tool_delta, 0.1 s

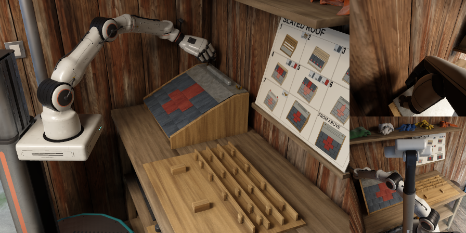R 157 674 1977, 45 81 37, 79 -16 -60, 20, tips 22 38 176, 22 97 178, 9 62 105, -14 57 94, -30 55 84. Base. Camera 928, -2 46 89, 100 4 0

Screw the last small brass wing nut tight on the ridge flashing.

R497492497498499464487t500506500i500493500m500499501r500500500l500500500
